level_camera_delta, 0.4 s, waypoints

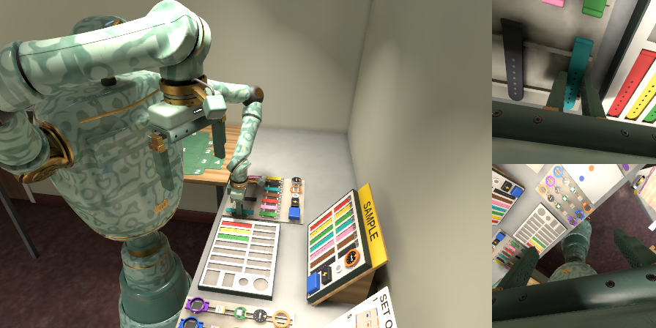R -89 302 458, 3 100 -2, -64 0 -77, 110. L -31 857 981, 0 100 0, -17 0 -99, 21. Base. Camera 885, 0 55 84, 100 1 0

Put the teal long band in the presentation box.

R500500500 L500491498500500500490 B500500500
